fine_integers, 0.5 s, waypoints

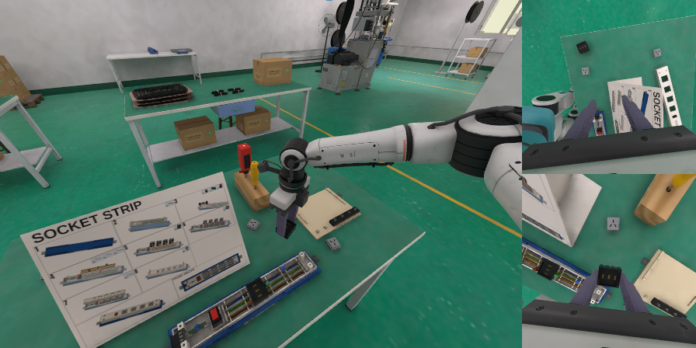R 497 -187 901, 0 0 -100, 62 -79 0, 50. L 350 340 1107, 0 0 -100, 96 27 0, 61. Base. Camera 154 -21 1391, 77 -19 -61, -24 -97 0
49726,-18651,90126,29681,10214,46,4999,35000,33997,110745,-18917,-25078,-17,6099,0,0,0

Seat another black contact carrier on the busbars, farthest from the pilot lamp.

44774,-18379,90138,25437,18492,61,4052,34995,33990,110760,-18862,-25009,-2,6099,3,8,4
